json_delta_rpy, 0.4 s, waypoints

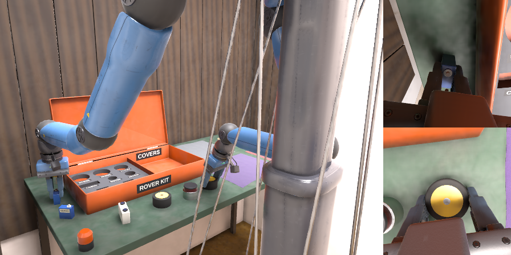R 333 -227 29, 38 0 -93, 0 -100 0, 62. L 620 250 34, 0 0 -100, -38 -92 0, 19. Base. Camera -341 534 492, 69 -68 -24, -70 -72 1

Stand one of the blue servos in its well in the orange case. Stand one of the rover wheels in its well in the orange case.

{"right": {"position": {"x": 0.0, "y": 0.0, "z": 0.2}, "grip": 0.56}, "left": {"position": {"x": -1.4, "y": -2.5, "z": 56.4}, "rotation": {"roll": 0.0, "pitch": -0.1, "yaw": -0.3}, "grip": 0.00}}
